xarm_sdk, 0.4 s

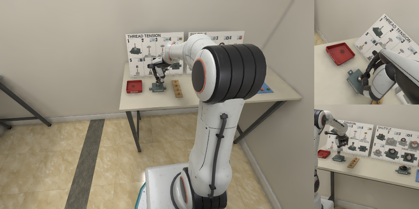R 703 61 82, 0 0 -100, 95 31 0, 12, tips 24 41 155, 25 85 157, 9 64 90, -14 59 80, -31 59 72. Camera 18 147 642, 64 -8 -77, -12 -99 0
arm.set_servo_cartesian([702.7, 60.5, 81.7, 179.9, 0.2, 107.9])
arm.set_gripper_position(76)
arm.move_thumb(23.6, 40.8, 154.6)
arm.move_index(25.3, 84.8, 156.6)
arm.move_middle(9.1, 63.7, 89.9)
arm.move_ring(-14.2, 59.4, 79.5)
arm.move_little(-31.2, 59.0, 72.1)

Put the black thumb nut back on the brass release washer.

arm.set_servo_cartesian([702.8, 61.3, 86.8, 179.7, 0.2, 118.9])
arm.set_gripper_position(179)
arm.move_thumb(21.8, 28.7, 159.1)
arm.move_index(23.2, 100.7, 157.5)
arm.move_middle(9.1, 62.2, 97.5)
arm.move_ring(-14.2, 58.9, 84.6)
arm.move_little(-30.7, 57.0, 76.7)
